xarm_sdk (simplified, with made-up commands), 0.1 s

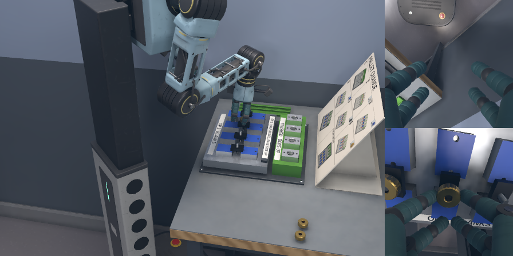R 289 -102 49, -11 8 -99, -59 -81 0, 22, tips 18 -19 131, 19 19 131, -19 10 128, -19 -8 128. L 242 183 104, 0 0 -100, -7 100 0, 52, tips 19 34 131, 19 -34 131, -19 -34 131, -19 34 131. Base. Camera -548 -1219 922, 42 72 -55, 85 -52 -3
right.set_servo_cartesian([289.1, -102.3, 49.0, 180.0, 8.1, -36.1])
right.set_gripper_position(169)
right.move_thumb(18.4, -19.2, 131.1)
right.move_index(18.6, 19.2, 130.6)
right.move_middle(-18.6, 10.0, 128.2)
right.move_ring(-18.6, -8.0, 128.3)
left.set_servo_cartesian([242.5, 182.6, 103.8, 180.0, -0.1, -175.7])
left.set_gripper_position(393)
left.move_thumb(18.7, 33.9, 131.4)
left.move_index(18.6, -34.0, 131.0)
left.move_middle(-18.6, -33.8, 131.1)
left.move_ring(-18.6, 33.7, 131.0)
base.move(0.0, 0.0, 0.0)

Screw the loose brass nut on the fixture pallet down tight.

right.set_servo_cartesian([286.9, -106.0, 49.7, 179.9, 8.1, -21.0])
right.set_gripper_position(173)
right.move_thumb(18.4, -19.8, 131.1)
right.move_index(18.6, 20.7, 130.6)
right.move_middle(-18.6, 10.9, 128.2)
right.move_ring(-18.6, -8.9, 128.2)
left.set_servo_cartesian([242.4, 182.7, 103.9, 180.0, -0.1, -175.7])
left.set_gripper_position(392)
left.move_index(18.6, -33.8, 131.0)
left.move_middle(-18.6, -34.1, 131.2)
left.move_ring(-18.6, 34.0, 131.0)
base.move(-0.1, 0.1, 0.0)
